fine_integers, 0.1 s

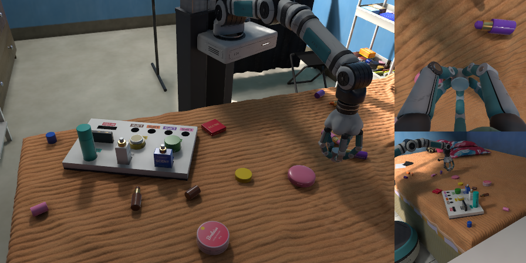R 798 -207 720, 9 -3 -99, 96 -26 10, 27, tips 0 -22 145, 20 -7 144, 13 17 145, -13 17 144, -21 -6 145. Base. Camera 1181 -1045 1398, -64 49 -59, 61 79 1
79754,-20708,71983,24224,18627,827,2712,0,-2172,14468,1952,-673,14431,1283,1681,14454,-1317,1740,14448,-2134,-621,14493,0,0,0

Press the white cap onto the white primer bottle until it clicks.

79788,-20753,71936,24226,18628,825,1211,0,519,12671,-1630,504,11564,-1053,-1337,11550,965,-1295,11581,1726,507,11411,0,-6,1
